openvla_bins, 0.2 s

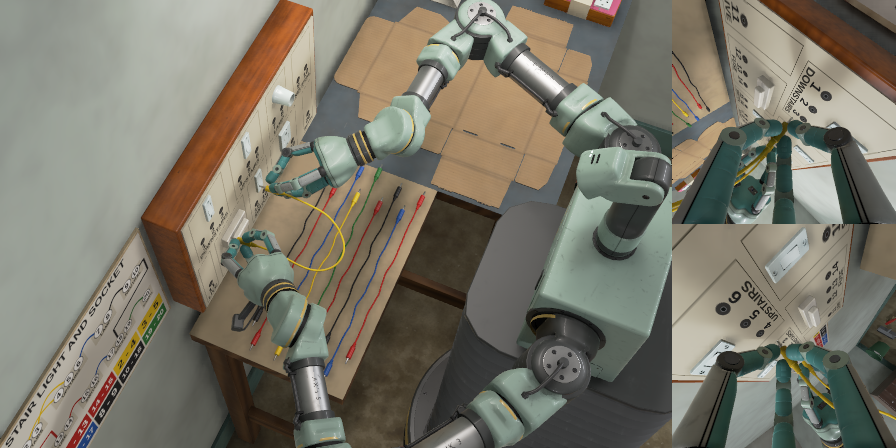R -107 -69 1551, -91 39 11, 37 91 -20, 8, tips 0 -14 147, 12 5 145, -9 5 144. L -159 36 1494, -43 -50 75, -89 8 -46, 9, tips 0 13 146, 11 -5 145, -10 -5 145. Base. Camera 1660, 0 -49 -87

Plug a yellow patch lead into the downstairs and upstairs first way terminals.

117 127 126 125 126 126 0 128 128 128 128 128 128 128 128 128 118 122 126 134 129 132 0 128 128 128 128 128 128 128 128 128 128 128 128
